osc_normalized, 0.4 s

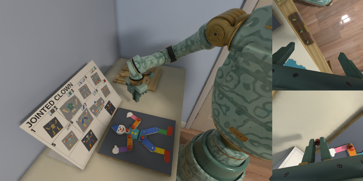R 328 -409 70, 0 -1 -100, -15 99 -1, 13. L 412 119 177, 0 0 -100, 0 100 0, 110. Base. Camera 596 7 603, -39 -61 -69, -85 53 1

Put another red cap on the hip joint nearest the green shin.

[0.192, 0.548, -0.009, 0.000, 0.000, 0.000, 1.00, 0.000, 0.000, 0.000, 0.000, 0.000, 0.000, -1.00, 0.000, 0.000, 0.000]
